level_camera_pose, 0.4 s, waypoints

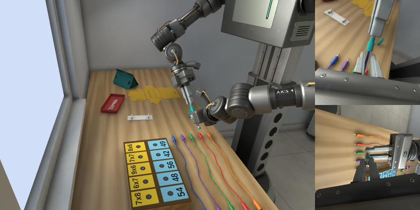R 148 420 808, 34 80 -50, 41 -60 -68, 10. L 171 470 770, -27 59 76, 90 -13 42, 13. Base. Camera 1323, 1 48 88, 100 -3 0
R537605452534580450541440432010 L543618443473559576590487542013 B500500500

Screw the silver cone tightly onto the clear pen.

R537605452534580450542440432025 L543617443473559576590488541000
